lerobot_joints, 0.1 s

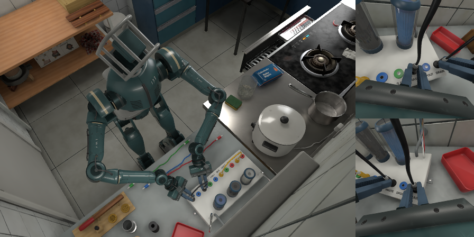R joints 80 38 -104 92 -144 32 61, 614 -113 79, 68 34 -64, 44 -90 -1, 12. L joints 73 18 -95 82 -148 47 64, 614 -23 78, 69 -31 -66, -42 -91 0, 13. Torso joints 392. Base. Camera 839 -303 1424, -41 28 -87, 63 78 -5
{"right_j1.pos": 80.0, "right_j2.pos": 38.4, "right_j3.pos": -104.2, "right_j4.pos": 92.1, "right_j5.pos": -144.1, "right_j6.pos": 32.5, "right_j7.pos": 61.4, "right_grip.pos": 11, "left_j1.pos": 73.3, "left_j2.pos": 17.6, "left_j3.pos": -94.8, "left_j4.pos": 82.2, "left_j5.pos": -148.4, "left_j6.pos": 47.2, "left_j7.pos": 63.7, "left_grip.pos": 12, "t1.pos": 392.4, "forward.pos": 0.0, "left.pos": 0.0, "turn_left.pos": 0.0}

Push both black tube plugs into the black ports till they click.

{"right_j1.pos": 80.1, "right_j2.pos": 38.1, "right_j3.pos": -104.9, "right_j4.pos": 91.4, "right_j5.pos": -142.9, "right_j6.pos": 32.7, "right_j7.pos": 60.8, "right_grip.pos": 0, "left_j1.pos": 73.3, "left_j2.pos": 17.2, "left_j3.pos": -95.1, "left_j4.pos": 81.4, "left_j5.pos": -147.1, "left_j6.pos": 47.1, "left_j7.pos": 62.9, "left_grip.pos": 0, "t1.pos": 391.6, "forward.pos": -0.1, "left.pos": -0.1, "turn_left.pos": 0.0}
